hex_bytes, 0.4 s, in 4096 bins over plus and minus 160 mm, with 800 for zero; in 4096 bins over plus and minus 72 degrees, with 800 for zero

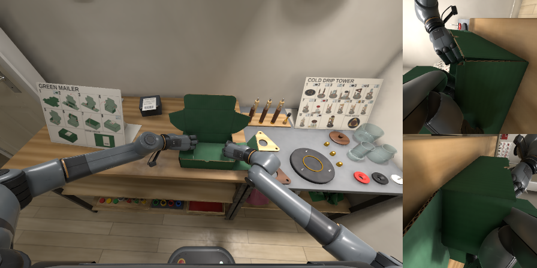R 142 595 443, 6 53 85, -100 -2 8, 0, tips 15 33 108, 24 47 107, 6 45 63, -14 43 56. L -71 579 454, 14 69 71, -99 7 12, 43, tips 17 -19 123, 26 -79 125, 6 -78 124, -15 -76 121. Base. Head 0 49. Camera 1435, 0 75 66, 100 0 0

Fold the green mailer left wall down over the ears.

800800800800800800FFF80080080080080080080080080080080080080384381C7BE7C7805BE37FC79F7ED7FA8577F280083E7FE805846800800800800800800
